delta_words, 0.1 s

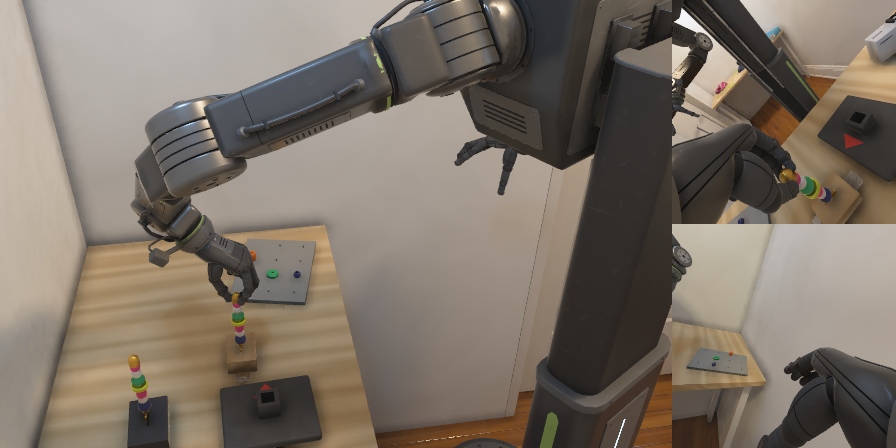R 272 676 1149, -49 86 -14, -76 -34 55, 81, tips 13 -10 103, 18 89 104, 3 90 105, -11 90 102, -24 88 86. L -173 740 870, 0 100 1, -100 0 3, 7, tips 13 -31 103, 20 -51 104, 5 -49 104, -9 -36 47, -18 -35 43. Base. Camera 882, 0 57 82, 100 1 0

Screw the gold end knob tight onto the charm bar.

R right 0 tipaway 0t500500500 L away 2 tipnear 1 cw 40 close 7t501484494i498509497m500508496r500500500l500500500 B500500500
